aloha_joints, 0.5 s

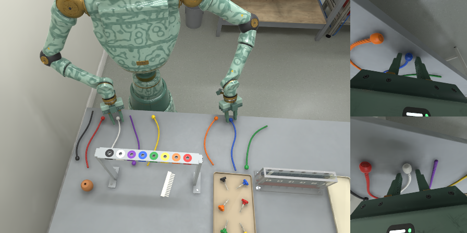R joints 7 42 -60 112 21 -71 77, 304 -173 20, 43 11 -90, -21 98 1, 36. L joints 16 64 -59 95 34 -46 82, 377 429 20, 43 11 -89, -24 97 0, 36. Torso joints 442. Base. Camera 960 49 1109, -51 7 -86, 14 99 0
[0.287, 1.118, -1.034, 1.654, 0.594, -0.797, 1.427, 0.33, 0.119, 0.726, -1.051, 1.963, 0.368, -1.247, 1.336, 0.33, 0.442, 0.000, 0.000, 0.000]

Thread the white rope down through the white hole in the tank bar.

[0.288, 1.117, -1.035, 1.650, 0.594, -0.795, 1.425, 0.33, 0.063, 0.750, -1.051, 2.009, 0.319, -1.254, 1.367, 0.33, 0.442, 0.000, 0.000, 0.000]
